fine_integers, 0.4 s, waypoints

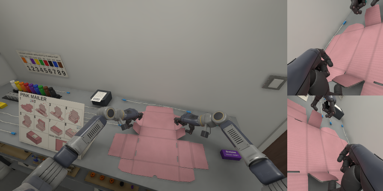R 623 -149 912, 12 19 -97, 50 84 23, 30, tips 16 16 107, 16 79 107, 6 44 74, -10 40 66, -21 39 59. L 627 126 912, 17 -15 -97, -70 67 -23, 29, tips 16 -17 107, 16 -78 107, 6 -44 74, -10 -40 66, -22 -39 60. Base. Head 7 38. Camera 117 11 1534, 78 10 -61, 13 -99 0
62313,-14884,91181,8117,29489,3350,2984,1562,1637,10675,1607,7875,10735,586,4365,7447,-1006,4014,6586,-2102,3901,5925,62749,12647,91202,-11894,27858,-3139,2881,1564,-1707,10652,1588,-7808,10745,635,-4368,7437,-985,-4012,6606,-2151,-3889,5973,0,0,0,1298,6603

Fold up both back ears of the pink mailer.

62353,-8887,91523,8130,29537,3409,2930,1921,1681,10627,1604,7881,10729,587,4367,7458,-1013,4020,6594,-2064,3895,5920,62653,6701,91463,-11917,27901,-3160,2958,2021,-1566,10632,1569,-7811,10737,664,-4360,7450,-990,-4010,6611,-2131,-3891,5984,5,1,1,1298,6603
